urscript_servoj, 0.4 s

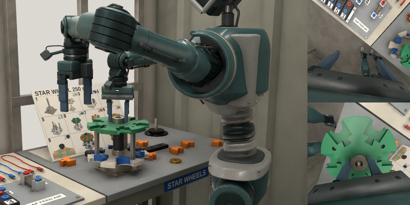R joints 86 23 -90 102 -94 89 -29, 420 -41 194, 0 0 -100, 95 31 0, 47. L joints 133 66 -122 118 -72 90 -133, 378 300 311, 0 0 -100, 1 -100 0, 110. Torso joints 491. Base. Camera -240 1282 527, 36 -91 -18, -93 -37 1
servoj([1.5095, 0.4006, -1.5739, 1.7794, -1.6345, 1.5572, -0.5038]) # right
rq_move(146) # right
servoj([2.3260, 1.1527, -2.1375, 2.0572, -1.2548, 1.5680, -2.3141]) # left
rq_move(0) # left
set_torso([0.491])
set_base([0.000, 0.000, 0.0000])

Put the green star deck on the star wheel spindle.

servoj([1.4988, 0.3995, -1.5817, 1.7758, -1.6471, 1.5478, -0.5052]) # right
rq_move(175) # right
servoj([2.3249, 1.1520, -2.1380, 2.0558, -1.2551, 1.5672, -2.3150]) # left
set_base([0.000, 0.000, -0.0004])
